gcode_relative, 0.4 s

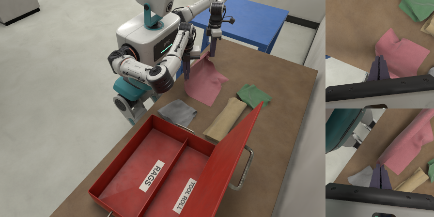R 292 -16 130, 11 2 -99, 82 56 10, 2. L 308 236 130, 11 -3 -99, 62 -78 9, 2. Base. Camera 704 -803 904, -38 53 -76, 81 59 1

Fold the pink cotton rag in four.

T1 G91 G1 X8.2 Y0.3 Z7.8 A0.2 B-1.8 C-1.0 S0.1
T2 G91 G1 X7.9 Y-0.4 Z7.6 A0.4 B-1.5 C2.5 S2.5
